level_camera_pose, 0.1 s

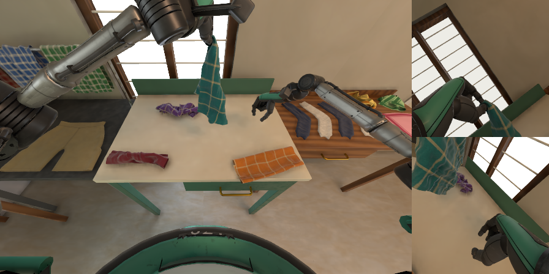R 238 419 468, -14 98 -10, -57 1 82, 17, tips 15 25 124, 15 70 126, 6 43 74, -10 40 66, -21 39 60. L 9 111 434, 20 76 62, -14 64 -75, 0, tips 16 -40 123, 16 -55 124, 7 -45 63, -10 -43 56, -22 -42 51. Base. Head 0 48. Camera 1393, 0 77 64, 100 0 0
R559605367486598490443501582017t500500500i500500500m500500500r500500500l500500500 L502528359520576562486564425000t500500500i500500500m500500500r500500500l500500500 B500500500 E500500

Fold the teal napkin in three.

R559604367486599490443500582017m500499499l499500500 L502527358520576562486565425000t500493498i501508497l501501501 B499500500
